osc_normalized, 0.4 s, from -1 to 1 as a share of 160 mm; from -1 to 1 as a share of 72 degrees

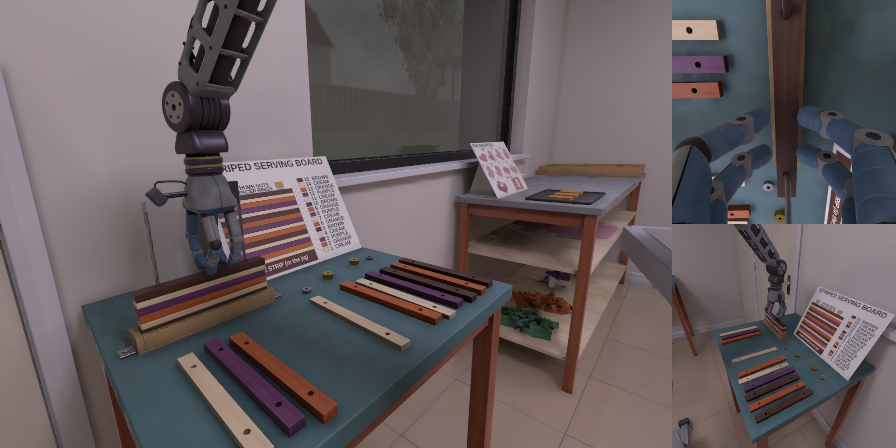R 838 -38 948, 0 0 -100, 96 -29 0, 22, tips 18 -19 146, 18 19 146, -18 19 146, -18 -19 146. Base. Camera 385 331 1132, 48 -85 -23, -87 -49 -4

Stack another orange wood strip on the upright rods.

[-0.478, 0.018, 0.096, -0.002, 0.002, 0.106, 0.62, 0.000, -0.006, -0.002, 0.000, 0.006, 0.000, 0.000, 0.013, 0.000, 0.000, -0.007, -0.001, 0.000, 0.000, 0.000]
